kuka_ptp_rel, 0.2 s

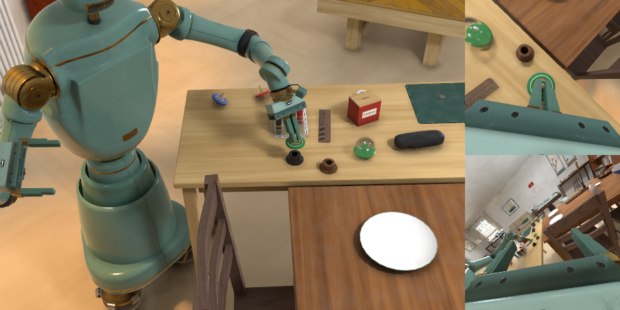R joints 9 30 58 131 -102 101 -35, 385 -363 1081, 72 69 -7, 61 -67 -42, 110. L joints 52 51 -38 106 -154 91 -7, 591 297 855, 49 -14 -86, -28 -96 -1, 6. Torso joints 239. Base. Camera 1384 -745 1940, -54 52 -66, 73 68 -6

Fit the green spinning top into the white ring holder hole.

R: PTP_REL {A1 0.16, A2 0.12, A3 0.08, A4 0.16, A5 0.03, A6 0.01, A7 0.30}
L: PTP_REL {A1 4.39, A2 4.25, A3 -1.12, A4 2.26, A5 1.40, A6 3.27, A7 4.35}
L: GRIP(0.0)
SET_torso({t1 -1.0})
